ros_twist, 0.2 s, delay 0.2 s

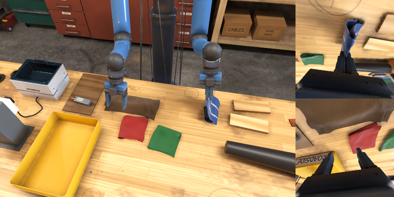R 609 -147 995, 34 -4 -94, 10 99 -1, 70. L 516 288 1009, 37 10 -93, 9 99 14, 7. Camera 1181 131 1799, -61 -13 -78, -16 99 -4

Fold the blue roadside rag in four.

right_twist: {linear: {x: 0.000, y: 0.000, z: 0.000}, angular: {x: 0.00, y: 0.00, z: 0.00}}
right_gripper: {position: 0.070}
left_twist: {linear: {x: -0.006, y: -0.078, z: -0.036}, angular: {x: 0.19, y: 0.04, z: 0.00}}
left_gripper: {position: 0.007}
